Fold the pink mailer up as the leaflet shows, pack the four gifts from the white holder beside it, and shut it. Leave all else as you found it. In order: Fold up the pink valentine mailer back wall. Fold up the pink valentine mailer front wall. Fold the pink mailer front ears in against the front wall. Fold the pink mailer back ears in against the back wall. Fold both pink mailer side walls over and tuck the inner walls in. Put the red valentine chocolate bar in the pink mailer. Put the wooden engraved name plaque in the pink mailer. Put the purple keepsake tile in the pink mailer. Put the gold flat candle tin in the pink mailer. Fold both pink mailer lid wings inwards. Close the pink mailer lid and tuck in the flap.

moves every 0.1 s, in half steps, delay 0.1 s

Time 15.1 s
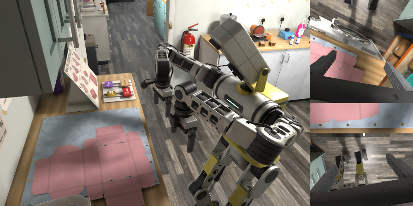C533 R509671495500600500458500591110e513626567 L526661430500600500542500409110e575619379

hold
R500504500 L500504500
R500516500e500516500 L500516500e500516500
R500524500e500526500 L500524500e500526500
R500520500e500522500 L500522500e500522500
L500508500
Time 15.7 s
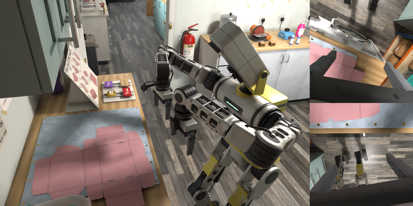C533 R509674495500600500458500591110e513629567 L526664430500600500542500409110e575622379

hold
hold
R500502500
hold
B500500499
B500500495
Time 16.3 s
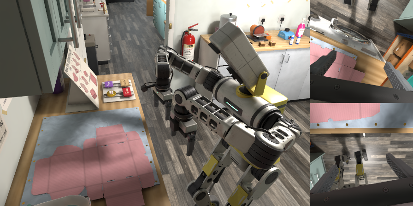C533 R509675495500600500458500591110e513630567 L526665430500600500542500409110e575623378

B500500488
B500500481
B500500473
R499500502 L499500502 B500500466
B500500459
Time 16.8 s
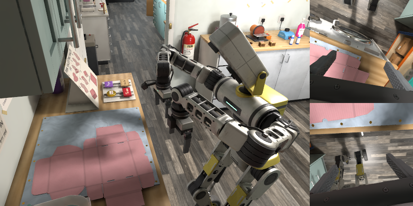C533 R510675501500600500463500593110e517630572 L523665434500600500537500407110e570623381

B500500453
R502500501 B500500446
B500500441
B500500436
B500500431
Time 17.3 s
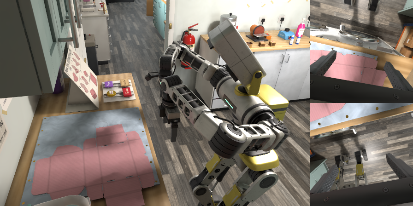C533 R514675519500600500481500598110e535630588 L515665451500600500519500402110e551623390

B500500427
L500500503 B500500423
B500500420
B500500418
R502500501 B500500417
